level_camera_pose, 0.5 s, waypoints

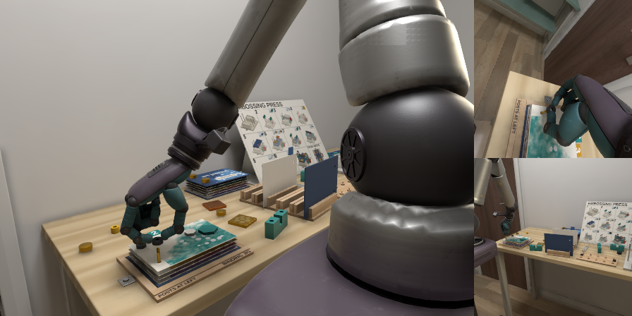R -137 232 451, 0 100 -1, -94 0 -35, 4, tips 18 32 107, 19 59 108, 6 44 68, -10 41 60, -22 40 55. Base. Camera 298, -1 21 98, 100 3 0
R466558363500600499406500465004t500500500i500500500m500500500r500500500l500500500 B500500500

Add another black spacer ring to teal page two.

R466566363500600500406500465002t500501499i500497499m500500501r500500501
